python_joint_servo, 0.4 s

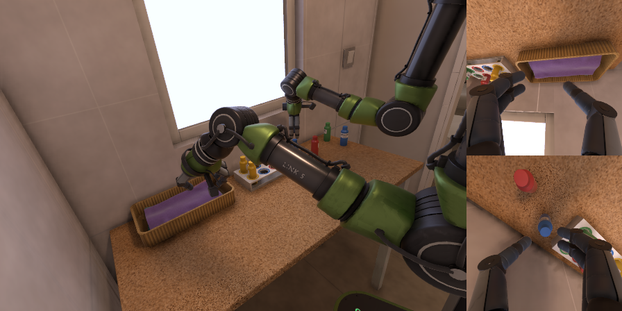R joints 12 3 107 -33 -87 -126, 492 -368 129, 0 0 -100, -33 94 0, 41, tips 0 -30 146, 12 28 147, -12 29 147. L joints -5 -5 120 -17 -66 -113, 558 159 192, 44 -38 -82, 65 76 0, 60, tips 0 39 146, 12 -38 147, -12 -38 147. Torso joints 700. Base. Camera 189 519 517, 52 -72 -45, -84 -53 -13
right.servo_j([0.207, 0.061, 1.865, -0.579, -1.525, -2.204])
right.gripper.move(0.041)
right.move_thumb(0.000, -0.030, 0.146)
right.move_index(0.012, 0.028, 0.147)
right.move_middle(-0.012, 0.029, 0.147)
left.servo_j([-0.093, -0.080, 2.087, -0.297, -1.158, -1.964])
left.gripper.move(0.060)
left.move_thumb(0.000, 0.039, 0.146)
left.move_index(0.012, -0.038, 0.147)
left.move_middle(-0.012, -0.038, 0.147)
torso.move(0.700)
base.move(0.000, 0.000, 0.000)

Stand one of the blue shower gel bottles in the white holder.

right.servo_j([0.203, 0.046, 1.810, -0.591, -1.471, -2.167])
right.gripper.move(0.032)
right.move_thumb(0.000, -0.023, 0.144)
right.move_index(0.012, 0.023, 0.146)
right.move_middle(-0.012, 0.024, 0.146)
